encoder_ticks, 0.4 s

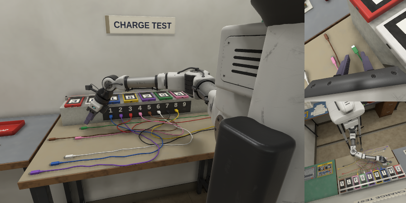R joints 27 92 -94 84 -86 51 -3, 863 265 53, 28 49 -82, 86 -50 0, 34. Torso joints 593. Base. Camera 54 271 410, 87 -36 -33, -38 -92 0
2351,3093,974,3008,1071,2629,2015,34,593,0,0,2048

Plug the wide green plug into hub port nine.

2352,3090,970,3011,1063,2622,2018,34,593,0,0,2048
